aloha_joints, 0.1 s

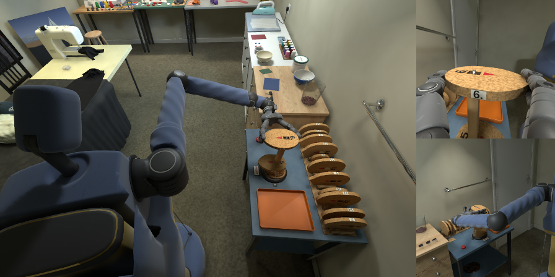R joints 89 5 109 101 0 81 19, 261 -775 307, -99 12 3, 12 99 0, 152, tips 0 -92 176, 15 86 179, -15 92 177. Torso joints 617. Base. Camera -281 -339 1060, 63 -9 -77, -20 -98 -5
[1.554, 0.094, 1.898, 1.759, 0.007, 1.412, 0.339, 1.00, 0.000, -0.092, 0.176, 0.015, 0.086, 0.179, -0.015, 0.092, 0.177, 0.617, 0.000, 0.000, 0.000]

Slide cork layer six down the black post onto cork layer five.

[1.551, 0.093, 1.908, 1.757, 0.006, 1.406, 0.347, 0.94, 0.000, -0.073, 0.183, 0.015, 0.080, 0.181, -0.015, 0.071, 0.183, 0.617, 0.000, 0.000, 0.000]
